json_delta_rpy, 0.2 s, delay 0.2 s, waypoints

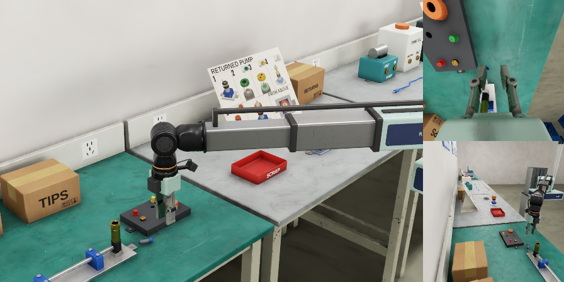R 723 -529 83, 0 0 -100, 0 100 0, 29. Base. Camera 1618 536 949, -64 -64 -42, -71 70 2

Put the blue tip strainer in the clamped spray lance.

{"arm": {"position": {"x": 4.3, "y": -3.5, "z": -3.5}, "rotation": {"roll": 0.0, "pitch": 0.0, "yaw": -4.8}, "grip": 0.27}, "base": {"forward": -0.5, "left": -0.1, "turn_left": 0.0}}
